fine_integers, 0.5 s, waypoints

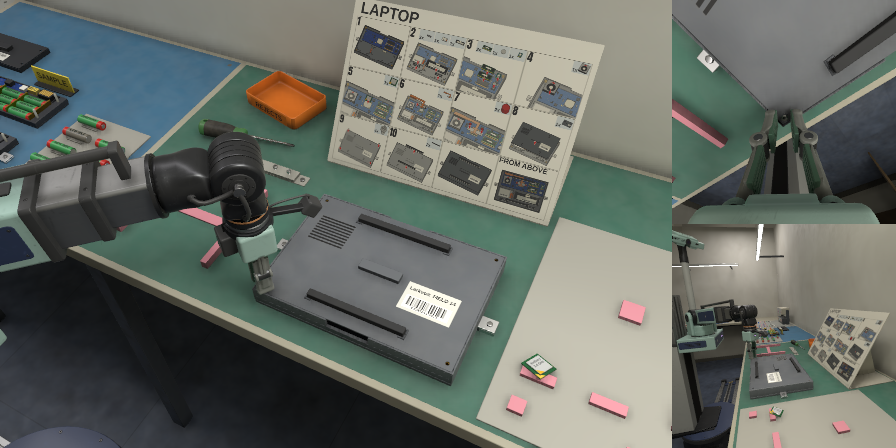R 394 -431 51, 0 0 -100, -61 -79 0, 16. Base. Camera -59 -847 820, 58 35 -74, 46 -88 -6
39441,-43149,5058,-29733,10106,51,1563,0,0,0

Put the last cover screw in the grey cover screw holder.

39476,-43220,4894,-29722,10101,32,0,4,-21,-1
